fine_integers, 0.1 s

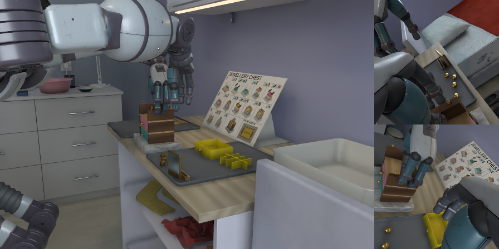R 666 -176 214, 2 5 -100, 40 91 5, 78, tips 21 11 153, 34 112 155, 9 108 154. L 611 6 161, 0 -5 -100, -23 97 -5, 14, tips 21 -39 153, 34 -73 155, 9 -74 154. Base. Camera 529 -1208 388, 15 96 -23, 99 -15 0
66602,-17605,21440,6452,30657,757,7831,2147,1115,15318,3355,11161,15478,873,10812,15439,61096,551,16129,3696,-31082,796,1414,2082,-3877,15296,3365,-7285,15478,862,-7377,15428,0,0,0

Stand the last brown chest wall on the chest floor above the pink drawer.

67647,-16132,19940,8174,30217,885,6015,2147,2115,15318,3355,10161,15478,872,9812,15439,61058,963,18329,3697,-31088,786,2551,2085,-3328,15320,3365,-7914,15483,863,-7902,15431,6,-6,0
